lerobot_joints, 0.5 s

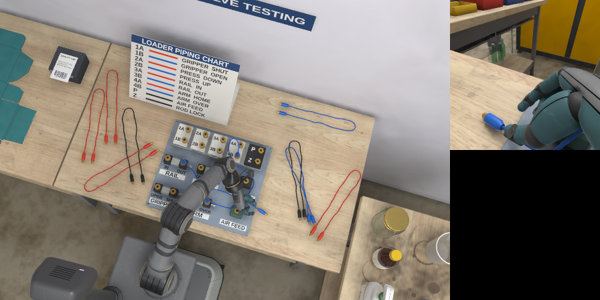R joints 5 39 -12 90 141 -83 9, 407 -251 34, 6 -66 -75, -100 -10 0, 12, tips 13 22 104, 13 57 106, 5 37 63. Torso joints 496. Base. Camera 31 -221 1957, 28 7 -96, 29 -96 2
{"j1.pos": 5.0, "j2.pos": 38.8, "j3.pos": -11.6, "j4.pos": 90.2, "j5.pos": 141.3, "j6.pos": -83.2, "j7.pos": 9.1, "grip.pos": 15, "thumb_x.pos": 12.8, "thumb_y.pos": 21.8, "thumb_z.pos": 104.4, "index_x.pos": 12.7, "index_y.pos": 56.5, "index_z.pos": 105.5, "middle_x.pos": 5.5, "middle_y.pos": 36.7, "middle_z.pos": 62.7, "t1.pos": 495.5, "forward.pos": 0.0, "left.pos": 0.0, "turn_left.pos": 0.0}

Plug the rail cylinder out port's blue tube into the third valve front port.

{"j1.pos": 13.9, "j2.pos": 42.2, "j3.pos": -9.5, "j4.pos": 84.7, "j5.pos": 145.3, "j6.pos": -79.3, "j7.pos": -5.0, "grip.pos": 15, "thumb_x.pos": 12.5, "thumb_y.pos": 21.1, "thumb_z.pos": 104.5, "index_x.pos": 12.6, "index_y.pos": 56.7, "index_z.pos": 105.5, "middle_x.pos": 5.5, "middle_y.pos": 36.7, "middle_z.pos": 61.9, "t1.pos": 495.5, "forward.pos": -0.1, "left.pos": 0.0, "turn_left.pos": 0.0}
